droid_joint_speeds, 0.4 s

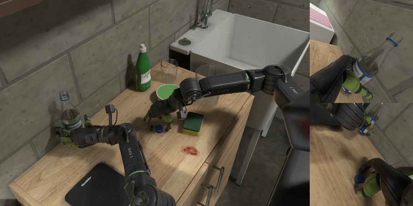R joints 72 58 -80 103 -116 53 -155, 531 -230 814, 1 -1 -100, 91 42 0, 47, tips 15 16 124, 24 77 125, 7 78 125, -10 41 66, -22 39 60. L joints 65 -16 -62 27 -32 -61 172, 763 -18 880, 93 -28 -26, -29 -96 -1, 96, tips 15 8 124, 21 -102 125, 4 -102 125, -12 -103 122, -28 -101 104. Torso joints 324. Camera 126 379 1598, 43 -61 -67, -82 -57 0

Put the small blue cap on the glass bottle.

[0.01, 0.00, 0.01, 0.00, 0.01, 0.02, 0.00, 0.50, 0.000, 0.000, 0.000, 0.000, 0.000, 0.000, 0.000, 0.000, 0.000, 0.000, 0.000, 0.000, 0.000, 0.000, 0.000, 0.00, 0.00, 0.00, 0.00, 0.00, 0.00, 0.00, 0.00, 0.000, 0.000, 0.000, 0.000, 0.000, 0.000, 0.000, 0.000, 0.000, 0.000, 0.000, 0.000, 0.000, 0.000, 0.000, 0.000]
